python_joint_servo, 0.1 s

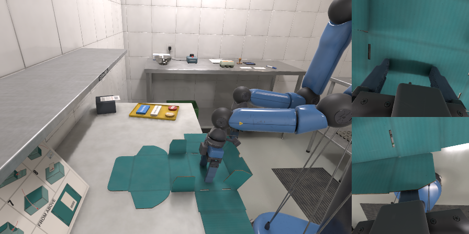R joints -3 1 99 11 -93 5, 462 -151 882, 11 20 -97, 0 -98 -20, 0. L joints -23 35 47 -3 -74 22, 617 3 867, 16 0 -99, -2 -100 0, 85. Torso joints 777. Base. Camera 809 613 1387, -10 -90 -43, -99 10 3
right.servo_j([-0.054, 0.016, 1.729, 0.195, -1.628, 0.092])
right.gripper.move(0.000)
left.servo_j([-0.398, 0.614, 0.816, -0.059, -1.289, 0.386])
left.gripper.move(0.085)
torso.move(0.777)
base.move(0.000, 0.000, 0.000)

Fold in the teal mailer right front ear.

right.servo_j([-0.021, 0.045, 1.691, 0.216, -1.625, 0.062])
right.gripper.move(0.001)
left.servo_j([-0.398, 0.633, 0.733, -0.056, -1.228, 0.387])
torso.move(0.776)
